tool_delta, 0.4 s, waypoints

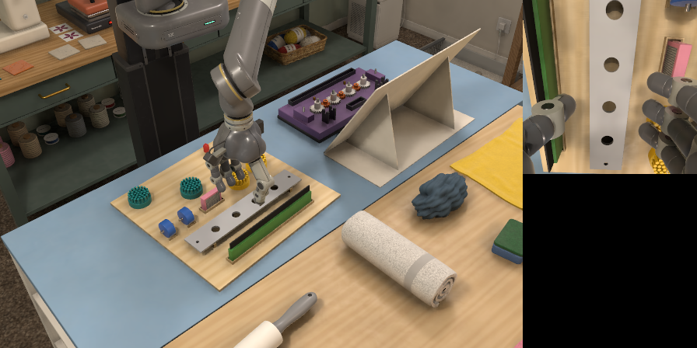R -74 858 992, 0 100 0, -71 0 70, 69, tips 0 -48 176, 30 45 178, 0 45 178, -30 45 178. Base. Camera 1808, -3 64 77, 100 4 0

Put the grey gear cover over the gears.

R500500556500501500499t500500500i500501500m500501500r500501500 B500500500
